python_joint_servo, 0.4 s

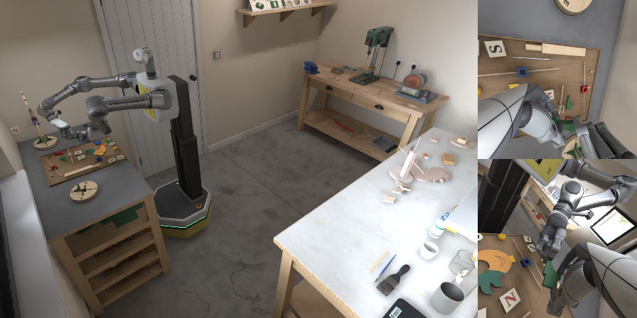R joints 70 56 -65 84 130 -75 -86, 640 -188 1052, 4 18 -98, -48 86 15, 16, tips 16 29 122, 18 74 123, 7 48 68, -11 46 60. L joints 102 21 -120 112 17 -46 -74, 590 -175 1052, 65 -74 -15, -3 -22 97, 0, tips 18 -41 122, 20 -61 124, 7 -48 69, -11 -46 60. Torso joints 821. Base. Camera 750 1804 2081, -50 -63 -59, -78 62 0
right.servo_j([1.227, 0.970, -1.135, 1.461, 2.271, -1.306, -1.506])
right.gripper.move(0.016)
right.move_thumb(0.016, 0.029, 0.122)
right.move_index(0.018, 0.074, 0.123)
right.move_middle(0.007, 0.048, 0.068)
right.move_ring(-0.011, 0.046, 0.060)
left.servo_j([1.779, 0.367, -2.098, 1.962, 0.296, -0.807, -1.290])
left.gripper.move(0.000)
left.move_thumb(0.018, -0.041, 0.122)
left.move_index(0.020, -0.061, 0.124)
left.move_middle(0.007, -0.048, 0.069)
left.move_ring(-0.011, -0.046, 0.060)
torso.move(0.821)
base.move(0.000, 0.000, 0.000)

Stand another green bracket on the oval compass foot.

right.gripper.move(0.026)
right.move_thumb(0.015, 0.022, 0.122)
right.move_index(0.017, 0.081, 0.123)
right.move_middle(0.007, 0.047, 0.074)
right.move_ring(-0.011, 0.044, 0.066)
left.move_thumb(0.019, -0.052, 0.117)
left.move_index(0.021, -0.050, 0.119)
left.move_ring(-0.011, -0.045, 0.061)
